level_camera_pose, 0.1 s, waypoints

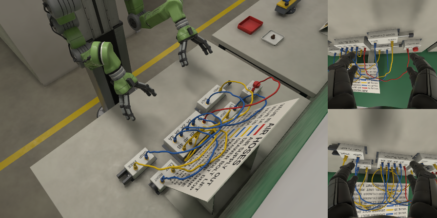R -104 745 525, 48 82 -32, 56 -1 83, 126, tips 19 -71 147, 18 71 147, -18 71 147, -18 -71 147. L 144 740 795, 42 65 -63, 83 -1 55, 125, tips 19 71 147, 18 -71 147, -18 -70 147, -18 71 147. Base. Camera 939, -1 83 56, 100 1 0
R474686381548582468556499583126t500500500i500500500m500500500r500500500 L536685449542565437583499555125t500500500i500500500m500500500r500500500 B500500500

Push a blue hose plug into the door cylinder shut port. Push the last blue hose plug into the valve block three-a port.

done
